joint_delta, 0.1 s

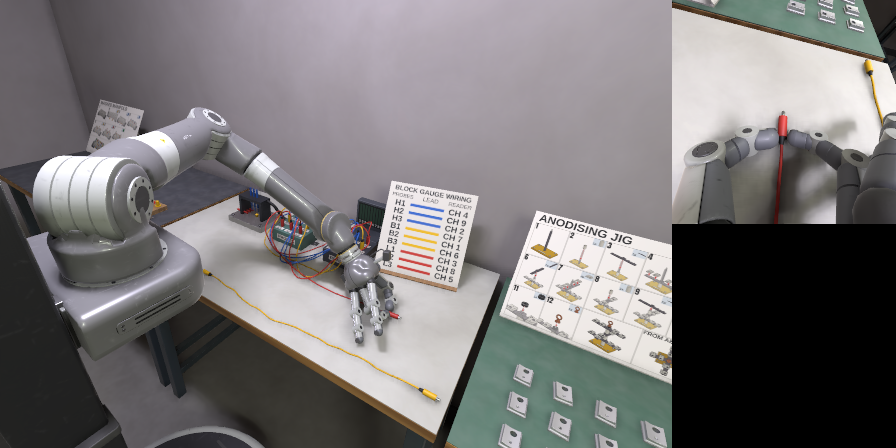R joints -39 87 -55 103 -137 -23 -22, 557 -258 10, 2 -73 -69, -98 -16 14, 10, tips 0 -19 158, 30 124 157, 0 14 160, -30 125 157. Torso joints 850. Camera -100 -551 667, 70 52 -49, 61 -79 4

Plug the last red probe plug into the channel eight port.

R500501500499500498500492t500504500m500495500r500499501
